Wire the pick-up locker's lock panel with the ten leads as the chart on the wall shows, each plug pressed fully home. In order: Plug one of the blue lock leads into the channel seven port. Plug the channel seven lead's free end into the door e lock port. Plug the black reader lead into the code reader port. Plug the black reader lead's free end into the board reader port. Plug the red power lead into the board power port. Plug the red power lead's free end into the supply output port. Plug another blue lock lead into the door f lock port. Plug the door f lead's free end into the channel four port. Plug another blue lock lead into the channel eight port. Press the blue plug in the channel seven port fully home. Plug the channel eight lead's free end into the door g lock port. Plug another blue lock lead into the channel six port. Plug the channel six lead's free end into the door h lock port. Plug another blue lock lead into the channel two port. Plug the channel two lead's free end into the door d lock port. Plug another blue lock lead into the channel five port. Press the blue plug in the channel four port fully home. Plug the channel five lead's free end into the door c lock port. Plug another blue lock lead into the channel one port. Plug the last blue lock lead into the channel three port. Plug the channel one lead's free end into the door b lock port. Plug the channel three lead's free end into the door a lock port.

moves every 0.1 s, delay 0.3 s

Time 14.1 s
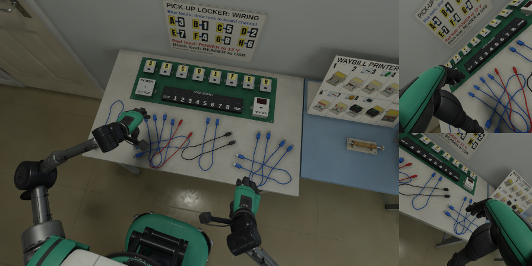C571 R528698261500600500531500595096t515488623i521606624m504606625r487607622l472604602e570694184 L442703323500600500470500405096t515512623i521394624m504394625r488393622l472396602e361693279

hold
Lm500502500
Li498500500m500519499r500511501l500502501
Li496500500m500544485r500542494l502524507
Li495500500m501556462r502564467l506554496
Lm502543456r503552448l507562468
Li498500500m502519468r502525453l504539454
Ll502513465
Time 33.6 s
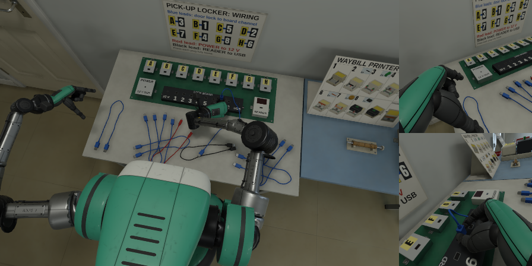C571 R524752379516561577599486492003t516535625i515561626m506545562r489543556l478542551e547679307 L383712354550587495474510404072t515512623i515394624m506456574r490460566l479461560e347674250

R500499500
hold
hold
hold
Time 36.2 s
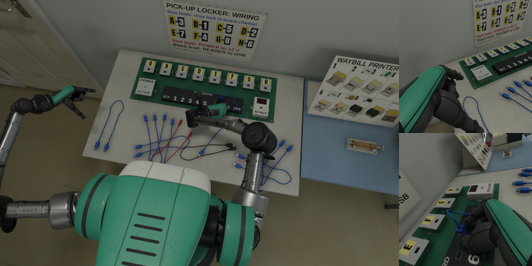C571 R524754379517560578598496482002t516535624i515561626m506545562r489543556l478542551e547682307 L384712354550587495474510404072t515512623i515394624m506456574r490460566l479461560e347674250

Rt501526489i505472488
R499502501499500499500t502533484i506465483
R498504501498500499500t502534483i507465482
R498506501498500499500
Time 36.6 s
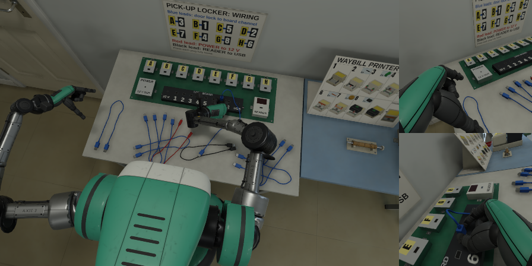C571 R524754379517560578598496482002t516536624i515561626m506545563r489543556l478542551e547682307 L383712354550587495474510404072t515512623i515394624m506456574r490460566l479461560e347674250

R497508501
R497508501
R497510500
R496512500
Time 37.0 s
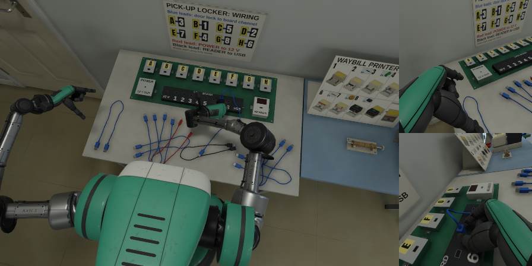C571 R524755379518561578598494482001t516537624i516561626m506545563r489543556l478542551e546683307 L384712354550587495474510404072t515512623i515394624m506456574r490460566l479461560e347674250

R496513501t502532484i506463481
R496513501498499501500t503531485
R496511501
hold
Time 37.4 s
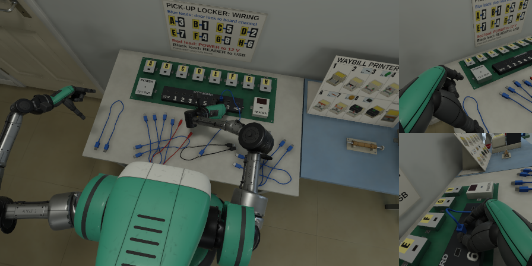C571 R523756379519560578598493482001t516538624i516561627m506545563r489543556l478542551e545684307 L384712354550587496474510404072t515512623i515394624m506456574r490460566l479461560e347674250

hold
hold
R498505501
R501501501
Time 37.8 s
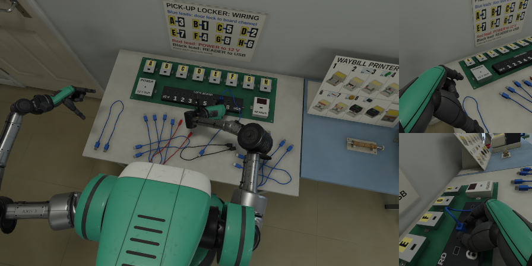C571 R523757379519560578598493482000t518539623i517562627m506545563r489543556l478542551e544685308 L384712354550587496474510404072t515512623i515394624m506456574r490460566l479461560e347674250

R501499501
R500498501
R500498501
hold
hold
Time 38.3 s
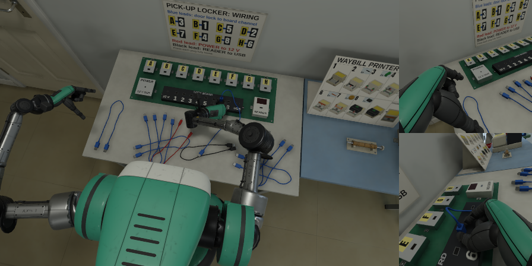C571 R523756379518561577598493482001t517538624i516562627m506545563r489543556l478542551e546684307 L383712354550587495474510404072t515512623i515394624m506456574r490460566l479461560e347674250

Rt502517494i503480493 L511502497500504500500t500495501i500505501
R501500500t501500500i501500500 L524505494500507500500t500489501i500511501
R502500500t500499500i500501500 L537509491500511500500t500489501i500511501
R502499499t500499500i499502500 L544511489499514501500t500487500i500513500
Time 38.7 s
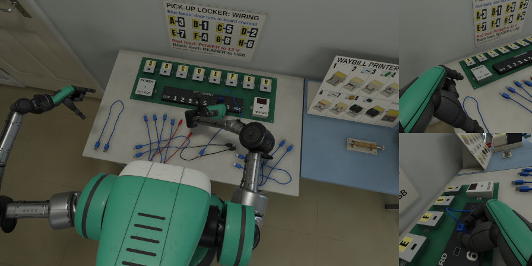C571 R524756379518561577598494483001t517538624i516562627m506545563r489543556l478542551e546683307 L384712354550587495474510404072t515512623i515394624m506456574r490460566l479461560e347674250

R501491493t500499499i499502499 L549512488499519501500t500488500i500514500
R499482487500501501500t500499499i499502499 L551512487499522501500t500487500i500513500
R500473483502505504500t499494499i499504499m500498503r500498504l501498502 L552512487499523501500t500486500i500513500
R502469482505511508500i499502499m500499504r500499503l501498503 L551511487499524501500t500488500i500513500
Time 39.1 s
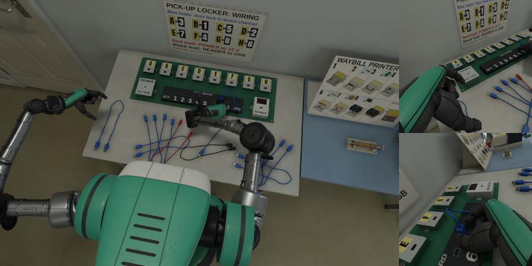C571 R524756379517561577598494483005t516534625i516564627m506545563r489543556l478542551e547682307 L399716350547587486457509410050t515498624i516410625m506456574r490460566l479461560e347676256

R505466485507518513500t499495501m500499508r500498507l501498506e512485494 L549511488499525501500t500490500
R507466488509523517500i500499500r500500504l500500504e508480494 L549512488499526501500t500492500i500504500
R509468489511526519500r500500504l500500503e505477494 L548512489499526501500t500500499i500502500l500499499
R510471490512527519500m500500502r500500502l500500502e505477493 L548511489499526501500t501490498i501513497m500500498r500499498l500499498
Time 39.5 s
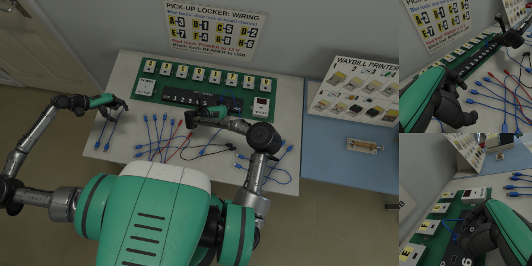C571 R524744372521559578596503473011t516529624i515567625m507544566r490542559l479540553e552676305 L420721344538587470429507430026t515482624i516427625m506456574r490460566l479461560e348683270

R512476489513528519500m500500502r500500502l501499502e509486493 L548510488499526501500t500498500i499501500m500500501r500499500l500500499
R514479488513529519500m500500502l500500502e510486492 L548510487499526501500t500491499i500507499m500500499r500500499l501500499
R516483487513529518500m500500502r500500501l501500501e514488490 L548511487499526502500t499503501i499494501m500500501r500500501l501500501
R517485487513529518500r500499501 L548511487499526501500
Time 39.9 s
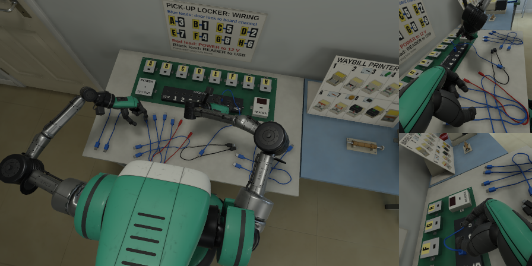C571 R529731368534554577576533444012t515528625i515566626m507543572r490541564l478539558e555668302 L439726339523587457408505460014t516475623i516435624m506456573r490460565l478461559e355693290

R517489486513529518500 L549512487499526501500t500504501
R518490487513529518500r500499501 L549512487500526501500i500498501
R517491487513530517500 L550512486500526501500e556510535
R517492488513530517500 L550511485500525501500e560506531
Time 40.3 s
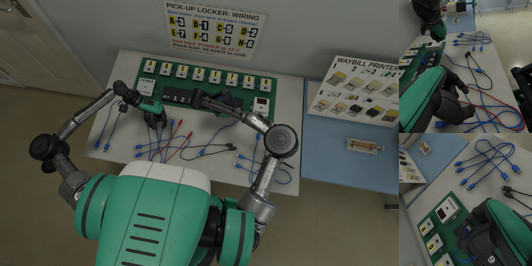C571 R536725362551552569536560429012t515528625i515566626m507543574r490541565l479539559e563665297 L458730334504587450400503497016t515475624i515432625m506457574r490460566l479461560e372701309

R517492488513530517500 L552512484499524501500e564505525
R518493488513530517500 L553513484499522501500
R518493488512531518500 L552514484500520501500
R518494487511531518500e525503476 L548515484500518501500
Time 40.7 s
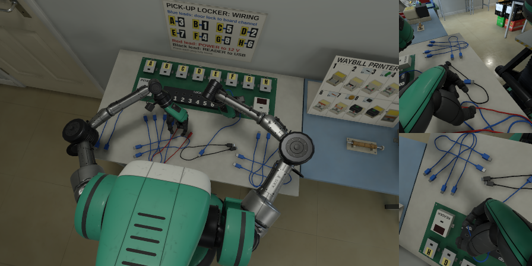C571 R544721356564555554489576436012t515528625i515566626m507543574r490540566l479539559e573666291 L478735329484586452406501533018t515476624i515430626m506457574r490460566l479461560e397705322

R518494488511530518500e525502473 L539519485500514500500
R518494488511530518500e525506472 L527523487501509500500
R518494488510531519500e525513470 L511524490501505500500e514505497
R519495488509531519500e524514468 L501521493e502507497
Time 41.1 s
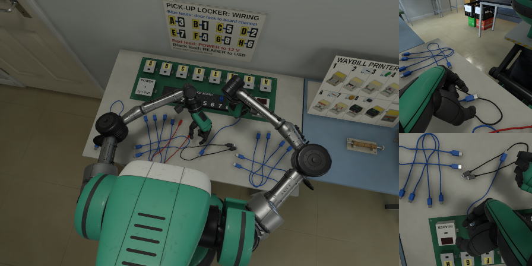C571 R551719351569564534446576464012t515528625i515566626m507543574r490540566l479539559e583668282 L498742323469585457419500559018t515476624i515430626m506457574r490460566l479461560e423707325

R520495487509530520500e522511464 L498512497
R521495487508529520500 L499505499
R522495486508529521500
R522497486507529522500
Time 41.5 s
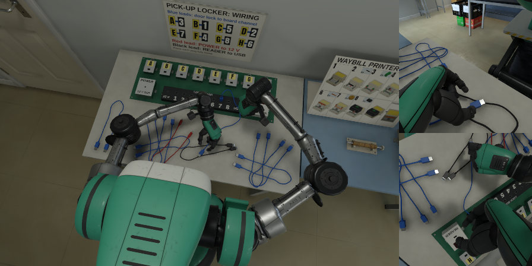C571 R558718345560579515420560504012t515528625i515566626m507543574r490540566l479539559e593673268 L502751320466585459423500564018t515476624i515430626m506457574r490460566l479461560e426710324

R522496486507529523500
R522495485507528523500
R524496484506527524500
R524496483506526525500
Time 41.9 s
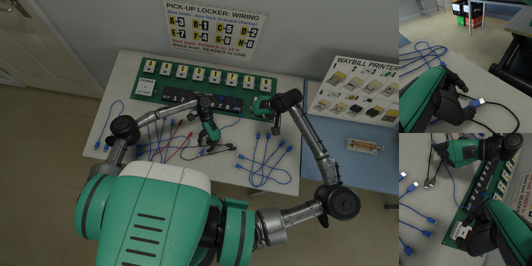C571 R566716339537593503416531544012t515528625i515566626m507543574r490540566l479539559e600678251 L502751320466585459423500564018t515476624i515430626m506457574r490460566l479461560e426710324

R525497483506525526500
R526497482506524526500
R527497481505523527500
R527498479505521527500e492513458
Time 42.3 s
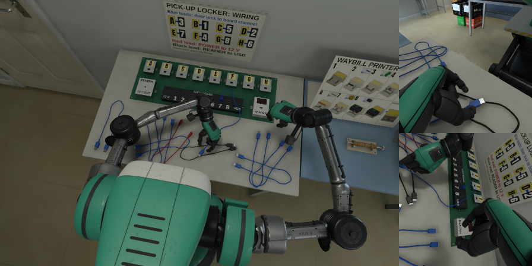C571 R575715333504600504435500576012t515528625i515566626m507543574r490540566l479539559e602683231 L502751320466585459423500564018t515476624i515430626m506457574r490460566l479461560e426710324

R527498479505520527500e490514462
R527498479505518526500e488517467
R525497480504514523500e489515473 Le499502500
R522499482503511520500e489514480
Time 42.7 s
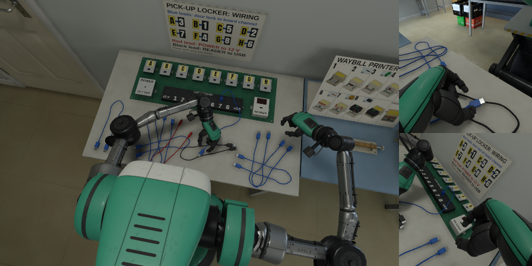C571 R584714325469594515467474591012t515528625i515566626m507543574r490540566l479539559e598689214 L502751320466585459423500564018t515476624i515430626m506457574r490460566l479461560e426710324

R518498486503509515500
R514501488502506510500
R508501493501503505500
R502500498500501502500
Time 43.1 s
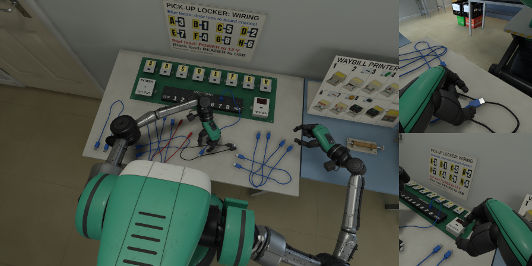C571 R593712318445579529496464593012t515528625i515566626m507543574r490540566l479539559e594694204 L502751320466585459423500564018t515476624i515430626m506457574r490460566l479461560e426710324

hold
hold
L496504495498499501500
L492510489496499503500
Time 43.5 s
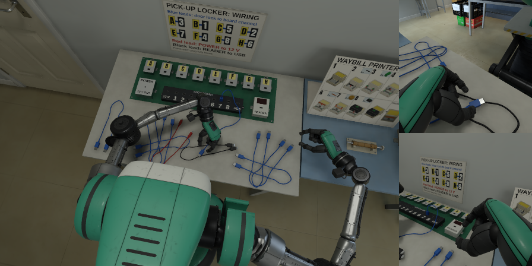C571 R596712316441574532503462593012t515528625i515566626m507543574r490540566l479539559e593695203 L502751320466585459423500564018t515476624i515430626m506457574r490460566l479461560e426710324

L488515485495499504500
L487516484494499504500
L488516486495499504500
L490515488496500503500
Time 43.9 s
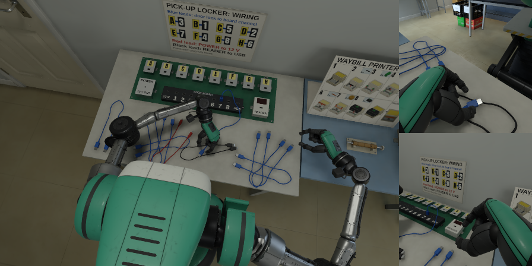C571 R596712316441574532503462593012t515528625i515566626m507543574r490540566l479539559e593695203 L500754317465583456422500563018t515476624i515430626m506457574r490460566l479461560e424713323

L494512492
L497510496e497502499
L501506501
L504503506
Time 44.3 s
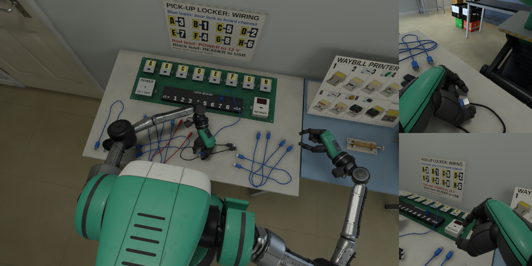C571 R596712316441574532503463593012t515528625i515566626m507543574r490540566l479539559e593695203 L496760311461578451422501562018t515476624i515430626m506457574r490460566l479461560e421717321

L507500509
L508500509t499500500
L507500508
L507501508
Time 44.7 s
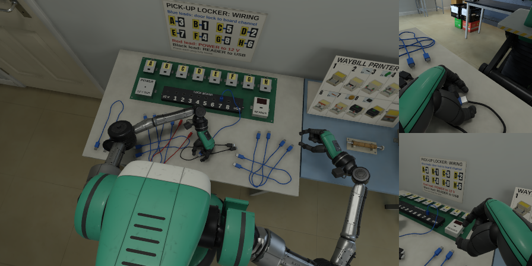C571 R596712316441575532503463593012t515528625i515566626m507543574r490540566l479539559e593695203 L496762312461578450422501562018t516476624i515430626m506457574r490460566l479461560e423717322

L507501509t498500500
L507501508
L504501505
Lt497501500i499500500
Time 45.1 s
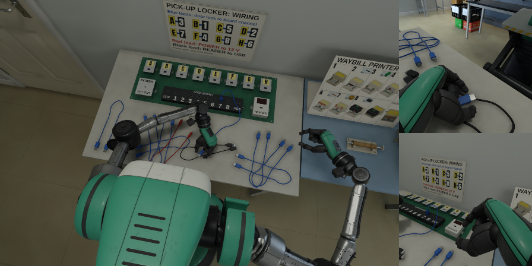C571 R596712316441575532503463593012t515528625i515566626m507543574r490540566l479539559e593695203 L499762316461578450422501562017t516476624i516430626m506457574r490460566l479461560e428716321

hold
Li499500499
Lt497501500
Lt498498500i500504500
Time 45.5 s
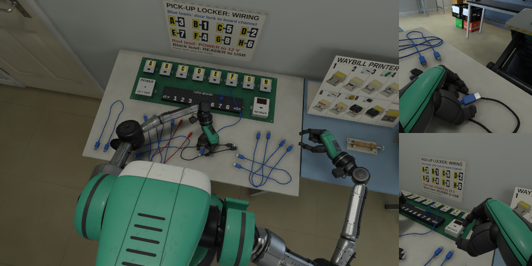C571 R596712316441575532503463593012t515528625i515566626m507543574r490540566l479539559e593695203 L501762317461578450422501562017t516476624i515430626m506457574r490460566l479461560e430716321

Lt498495500
hold
Lt499495500i500506500
Lt499495500i500506500
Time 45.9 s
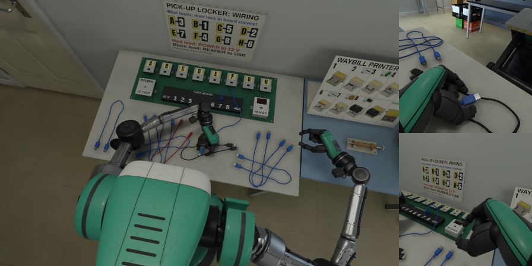C571 R596712316441574532503463593012t515528625i515566626m507543574r490540566l479539559e593695203 L501762318461578451422501562016t516475625i515432626m506457574r490460566l479461560e430716321

Lt499495500i500506500
Lt499494500i501507500
Lt499494499i501508499
Lt499494499i501508499
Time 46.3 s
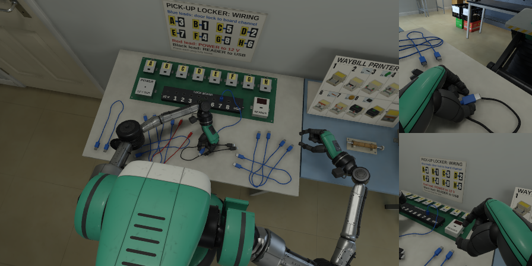C571 R596712316441574532503463593012t515528625i515566626m507543574r490540566l479539559e593695203 L501762318461578451422501562008t516470625i515437626m506457574r490460566l479461560e430716321

Lt499493498i501509497
Lt500483494i503518493m500500497r500500497l500500498
Lt501474490i504527488
Lt502472489i505528488m500500497r500500497l501500497
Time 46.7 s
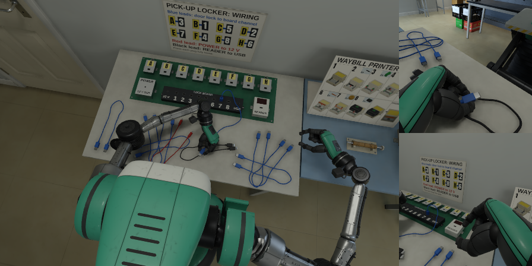C571 R596712316441575532503463593012t515528625i515566626m507543574r490540566l479539559e593695203 L501762318461578451422501562004t516468625i516440627m506457574r490460566l479461560e430716321

Lm500500497r500500497l501500497
Lm500500497r500500497
Lm500500497r500500497l500500498
Lm500500497r500500497l500500498
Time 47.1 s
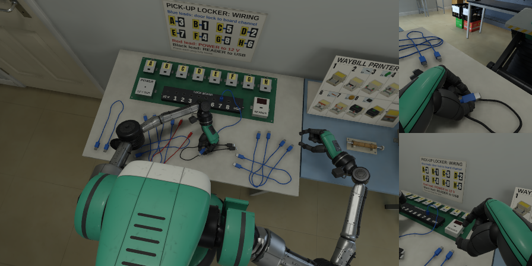C571 R596712316441575532503463593012t515528625i515566626m507543574r490540566l479539559e593695203 L501762318461578451422501562003t516467625i516442626m506456571r490460563l479461557e430716321

L499499500
L500489500i505527487m500500497r500499497l500499498
L501477502501499500500t501475490i504524489m500500497l500499498
L503465507503498500500t500483495i503517494r500499498l500499498e496482508
L506458514506496499500t500486496i501514495m500499498r500499498
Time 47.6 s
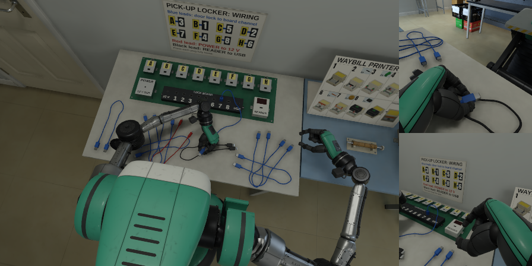C571 R596712316441575532503463593012t515528625i515566626m507543574r490540566l479539559e593695203 L501762318461578451422501562003t516467625i516442626m506456567r490460559l479460554e429715322

L509454521511493497500m500499498l500499499
L511455526515491496500r500499499
L514462531518490495500r499498499
L516471535520489494500e497473506
